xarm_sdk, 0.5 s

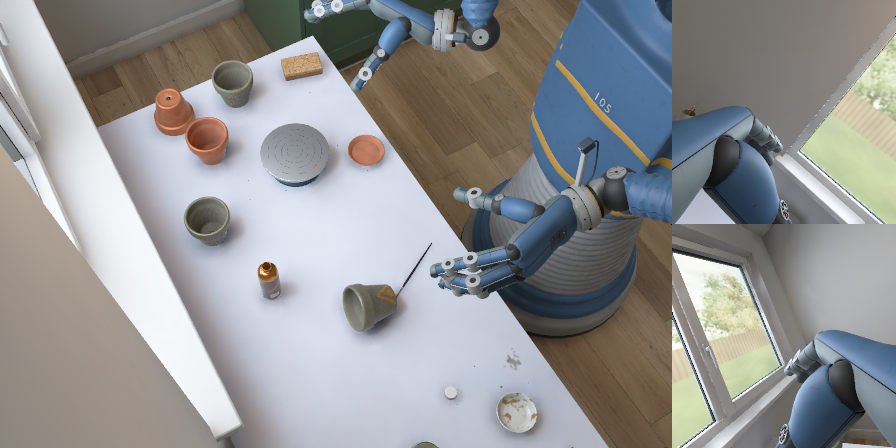R 654 -347 420, 90 -8 -42, 9 -92 39, 154, tips 26 -17 196, 37 167 199, 7 168 200, -22 168 194. L 689 163 433, 66 -67 -35, -73 -67 -9, 148, tips 26 17 196, 34 -167 198, 7 -147 199, -22 -157 195. Camera 1178 590 1633, -23 -41 -89, -87 49 0
right.set_servo_cartesian([654.3, -346.6, 419.8, 137.3, -55.2, 43.1])
right.set_gripper_position(850)
right.move_thumb(26.3, -17.3, 196.4)
right.move_index(37.1, 167.0, 198.5)
right.move_middle(7.0, 167.8, 199.6)
right.move_ring(-22.1, 168.4, 193.7)
left.set_servo_cartesian([688.8, 162.6, 432.6, -166.3, -68.7, -60.2])
left.set_gripper_position(822)
left.move_thumb(26.4, 17.3, 196.4)
left.move_index(34.5, -166.6, 198.4)
left.move_middle(7.1, -147.5, 198.7)
left.move_ring(-22.1, -157.4, 195.1)

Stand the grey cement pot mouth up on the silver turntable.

right.set_servo_cartesian([654.4, -346.6, 419.9, 137.2, -55.3, 43.2])
left.set_servo_cartesian([689.2, 162.5, 432.5, -165.9, -68.7, -60.5])
left.set_gripper_position(611)
left.move_index(27.4, -167.1, 197.4)
left.move_middle(10.5, -69.7, 123.1)
left.move_ring(-18.2, -64.7, 107.7)
